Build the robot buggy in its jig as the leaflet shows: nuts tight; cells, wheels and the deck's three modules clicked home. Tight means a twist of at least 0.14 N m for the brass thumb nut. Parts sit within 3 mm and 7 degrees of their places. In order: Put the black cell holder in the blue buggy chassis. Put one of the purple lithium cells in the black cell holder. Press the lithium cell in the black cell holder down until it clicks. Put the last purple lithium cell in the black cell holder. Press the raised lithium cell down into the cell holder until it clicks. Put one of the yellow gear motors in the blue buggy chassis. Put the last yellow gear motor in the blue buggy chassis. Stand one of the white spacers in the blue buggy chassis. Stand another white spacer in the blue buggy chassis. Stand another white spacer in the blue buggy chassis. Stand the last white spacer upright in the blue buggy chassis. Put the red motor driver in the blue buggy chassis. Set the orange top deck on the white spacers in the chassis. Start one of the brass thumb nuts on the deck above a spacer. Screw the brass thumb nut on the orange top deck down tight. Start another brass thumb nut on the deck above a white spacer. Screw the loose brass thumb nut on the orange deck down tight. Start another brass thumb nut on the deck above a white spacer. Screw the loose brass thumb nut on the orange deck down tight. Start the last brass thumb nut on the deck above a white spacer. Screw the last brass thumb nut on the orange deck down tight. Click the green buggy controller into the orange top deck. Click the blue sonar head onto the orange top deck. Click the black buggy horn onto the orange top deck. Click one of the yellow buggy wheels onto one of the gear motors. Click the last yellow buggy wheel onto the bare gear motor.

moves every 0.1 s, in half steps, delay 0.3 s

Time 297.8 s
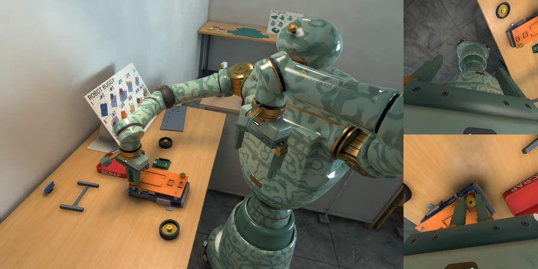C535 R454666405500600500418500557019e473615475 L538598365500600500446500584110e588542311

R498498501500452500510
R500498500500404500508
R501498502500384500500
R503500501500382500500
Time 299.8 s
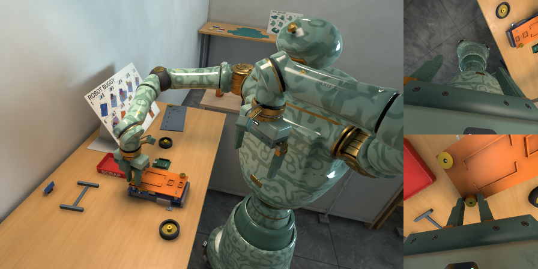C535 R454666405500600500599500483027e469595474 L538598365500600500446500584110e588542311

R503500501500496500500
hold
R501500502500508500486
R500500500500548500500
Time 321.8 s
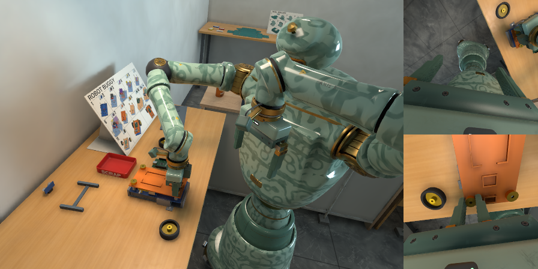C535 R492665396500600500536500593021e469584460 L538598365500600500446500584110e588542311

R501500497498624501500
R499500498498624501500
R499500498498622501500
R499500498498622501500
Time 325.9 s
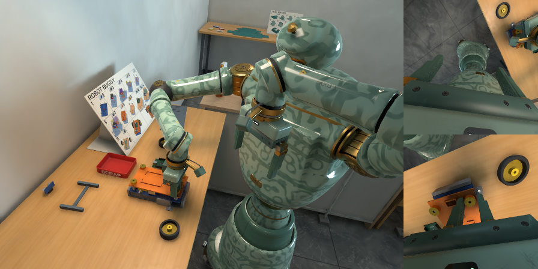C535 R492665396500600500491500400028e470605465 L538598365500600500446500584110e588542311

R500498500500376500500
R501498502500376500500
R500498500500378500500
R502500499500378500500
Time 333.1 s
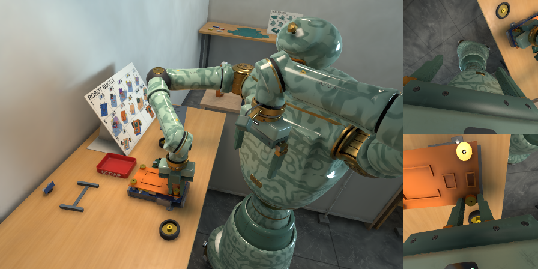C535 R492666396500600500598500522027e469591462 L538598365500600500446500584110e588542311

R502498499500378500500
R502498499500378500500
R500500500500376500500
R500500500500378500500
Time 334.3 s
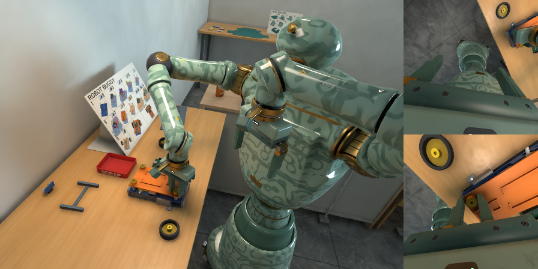C535 R492665396500600500408500538027e471576456 L538598365500600500446500584110e588542311

R501500502500500500500
R501498502500508500486
R501498502500550500500
R500498500500594500500
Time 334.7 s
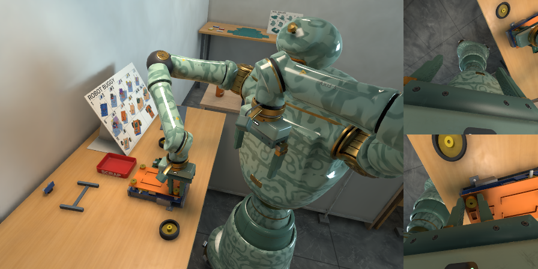C535 R492666396500600500404500526027e471575456 L538598365500600500446500584110e588542311

R500498500500616500500
R502498499500622500492
R503498501500624500500
R503498501500624500500
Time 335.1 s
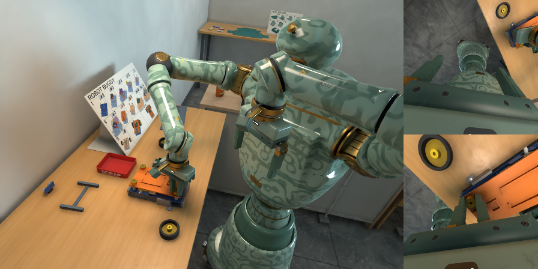C535 R492666396500600500432500573020e470578457 L538598365500600500446500584110e588542311

R503498501499622498500
R502498499499622498500
R502498499500624500500
R502498499498624501500
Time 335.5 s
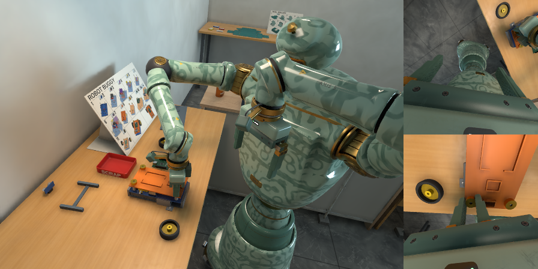C535 R492666396500600500514500599019e470583459 L538598365500600500446500584110e588542311

R501498497498624501500
R501498497498622501500
R500498496498622501500
R498498496498622501500
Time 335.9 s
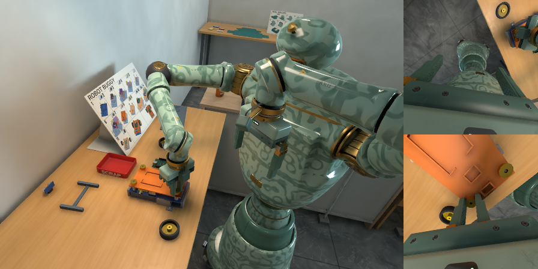C535 R492666396500600501585500552019e469588461 L538598365500600500446500584110e588542311

R498498496498624501500
R498500496498624501500
R498500496498624501500
R498498496498624501500
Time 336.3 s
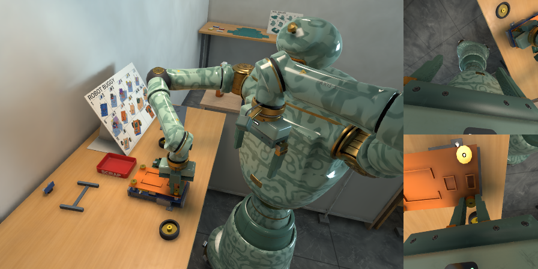C535 R492666396500600501594500467019e469594463 L538598365500600500446500584110e588542311

R498498496498624501500
R497500497498622501500
R497500499498622501500
R497500499498624501500
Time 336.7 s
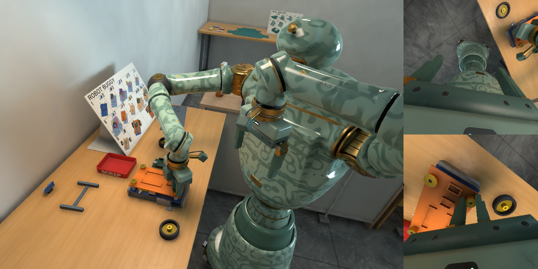C535 R492666396500600500524500403019e470601465 L538598365500600500446500584110e588542311

R496500500498624501500
R496500500501624502500
R496500500501622502500
R498500501500624500500
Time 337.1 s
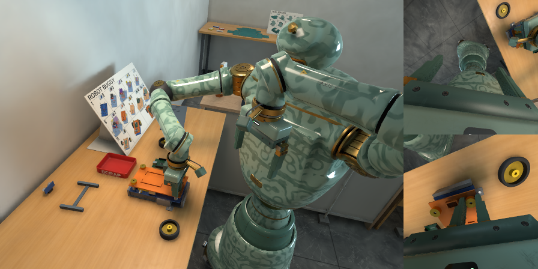C535 R492666396500600500448500414019e471608466 L538598364500600500446500584110e588542311

R498500501498624501500
R498500501498614501500
R498500501500572500500
R498500501500530500500
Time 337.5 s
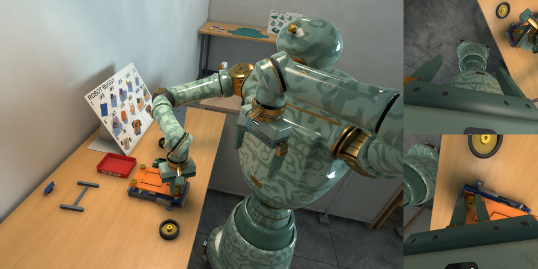C535 R492666396500600500401500486019e473616466 L538598365500600500446500584110e588542311

hold
hold
R500498500500452500510
R500498500500404500508
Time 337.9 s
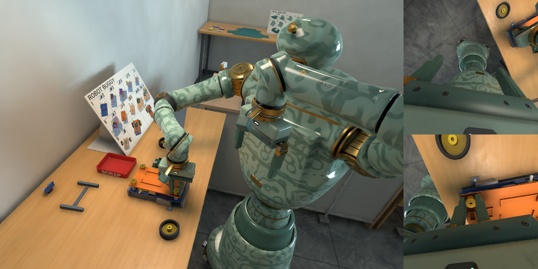C535 R492666396500600500402500519019e474619466 L538598365500600500446500584110e588542311

R501500502500382500500
R501500502500382500500
R503498501500382500500
R500498500500380500500
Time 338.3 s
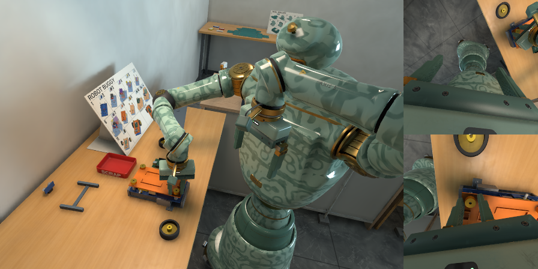C535 R492666396500600500406500466027e473614466 L538598365500600500446500584110e588542311

R500498500500382500500
R500498500500384500500
R503498501500384500500
R503500501500382500500
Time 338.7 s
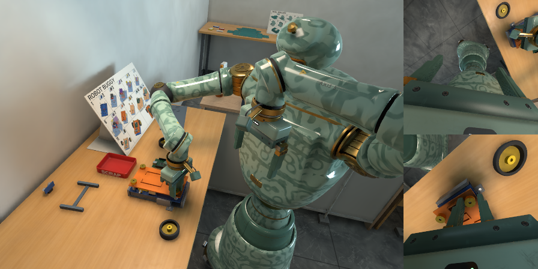C535 R492666396500600500464500407027e471607466 L538598365500600500446500584110e588542311

R502500499500380500500
R500498500500382500500
R500498500500382500500
R503498501500384500500
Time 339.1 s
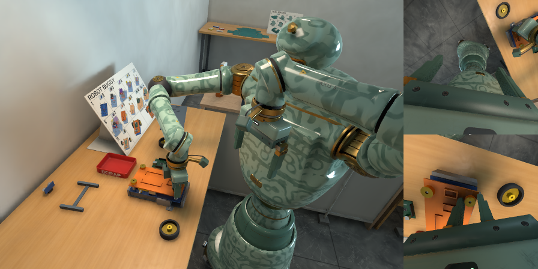C535 R492666396500600500556500417027e469600464 L538598365500600500446500584110e588542311

R502498499500382500500
R500498500500390500500
R500500500500428500500
R501500502
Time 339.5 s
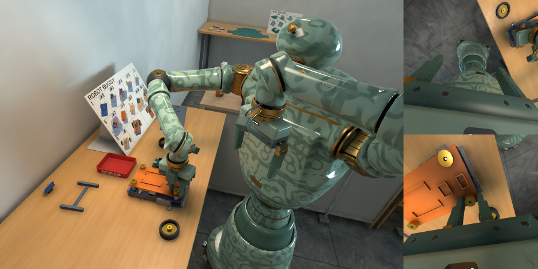C535 R492666396500600500597500476027e469593463 L538598365500600500446500584110e588542311

hold
hold
R500498500500550500486
R500498500500598500500
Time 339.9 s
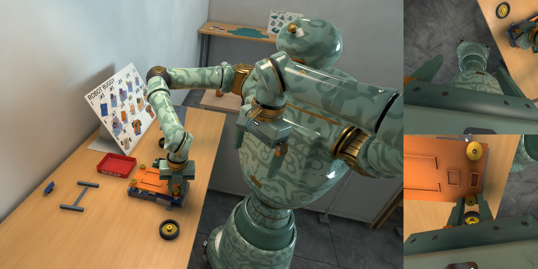C535 R492666396500600500600500507027e469591462 L538598365500600500446500584110e588542311

R500500500498620501500
R501500502498622501500
R503500501500622500492
R503500501500624500500
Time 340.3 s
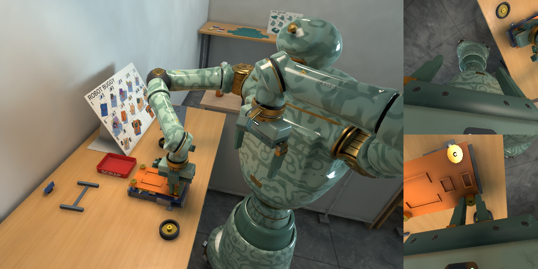C535 R492666396500600500589500453019e469595463 L538598365500600500446500584110e588542311

R502500499500622500500
R502500499500622500500
R502500499498622501500
R502500499498622501500
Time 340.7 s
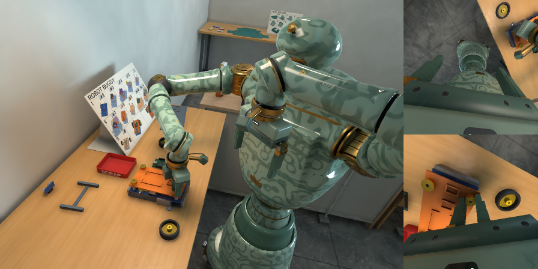C535 R492666396500600500520500402019e470602465 L538598365500600500446500584110e588542311

R502500499497622499500
R502500499497622499500
R501500497497624499500
R500500500500500500500
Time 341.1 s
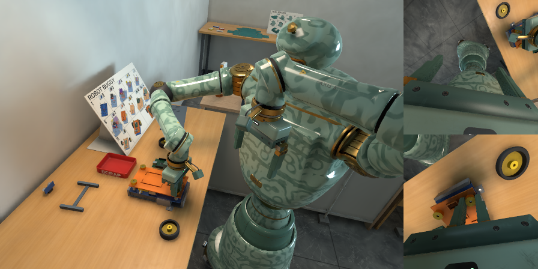C535 R492666396500600500437500422019e471609466 L538598365500600500446500584110e588542311

hold
hold
hold
hold
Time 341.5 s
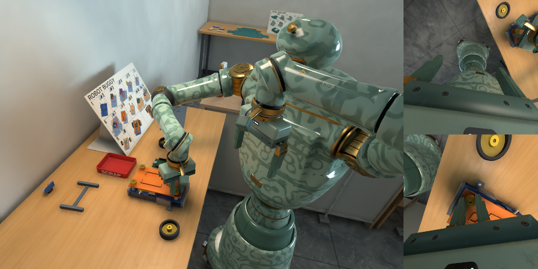C535 R492666396500600500421500438019e472611466 L538598365500600500446500584110e588542311

R500498500500502500500
R500498500500524500500
R502500499500548500500
R502500499500540500500
hold
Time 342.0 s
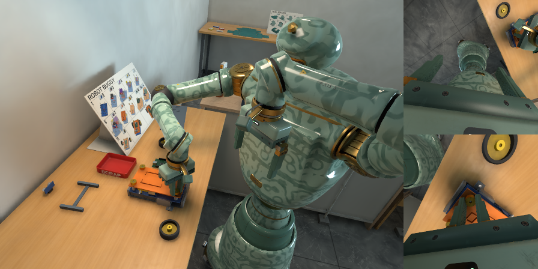C535 R492666396500600500418500443019e472612466 L538598365500600500446500584110e588542311

hold
R500498500500504500510
R500498500500502500508
hold
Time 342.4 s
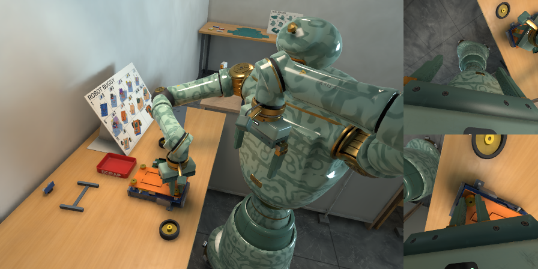C535 R492666396500600500410500457019e472613466 L538598365500600500446500584110e588542311

hold
hold
R501494502
R500484504
R494472518498494501500
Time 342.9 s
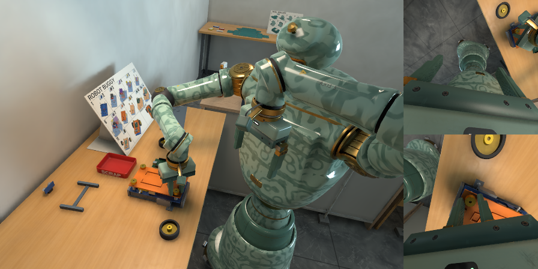C535 R492666396500600500409500458027e472613466 L538598365500600500446500584110e588542311

R488466538500486500500
R475472574500470500500
R466484604500454500536
R460498619500444500500
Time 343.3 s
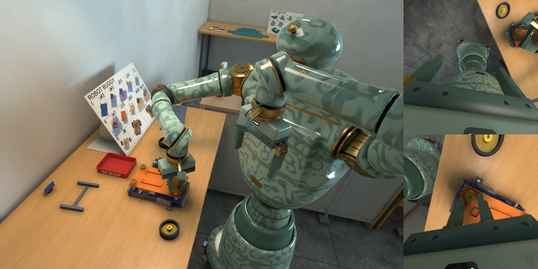C535 R491661400500600500411500454027e471610470 L538598364500600500446500584110e588542311

R459508622502442499500
R459520622503442501500
R460532619501442502500
R466550608500444500500
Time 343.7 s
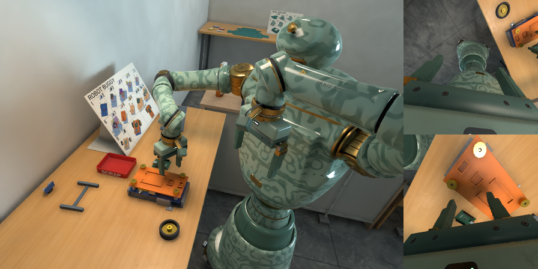C535 R482660423500600499434500425063e473603495 L538598365500600500446500584110e588542311

R471560589502448499500
R481558556503460501500
R491544525501474502500
R499522507
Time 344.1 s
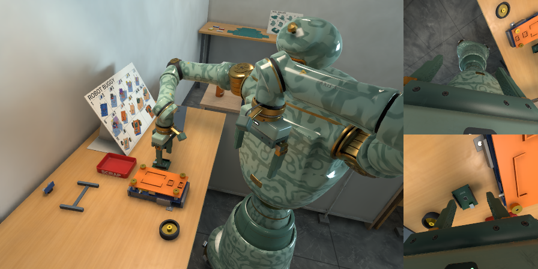C535 R474671447500600500472500404063e483600516 L538598365500600500446500584110e588542311

R499508503500496500500
R500500500
hold
hold
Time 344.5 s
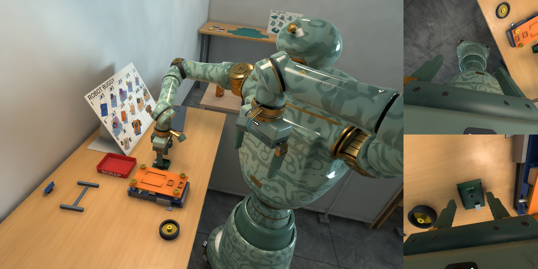C535 R474676448500600499480499402063e485601518 L538598365500600500446500584110e588542311

hold
R501510497
R502520495
R500524496
R501518497
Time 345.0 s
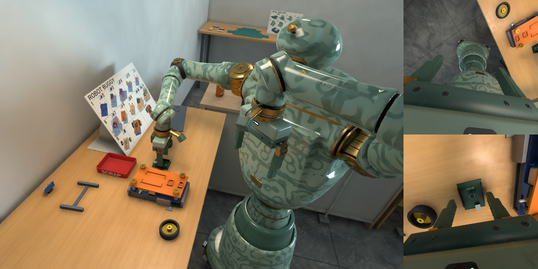C535 R474676448500600500480499402063e485602518 L538598365500600500446500584110e588542311

R500510500
hold
hold
R503500501501498502460
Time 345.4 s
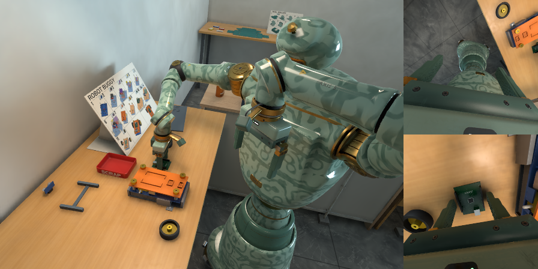C535 R474680447500600500480500402063e484603516 L538598365500600500446500584110e588542311

R502500499501498502460
R500500500500500500460
R500500500500500500490
R500500500500500500490
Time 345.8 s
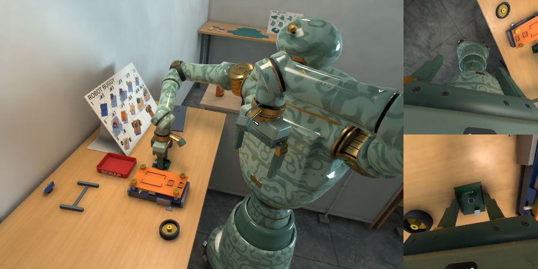C535 R474680447499600500481500402051e484603516 L538598365500600500446500584110e588542311

R501500502500500500490
hold
hold
hold
hold
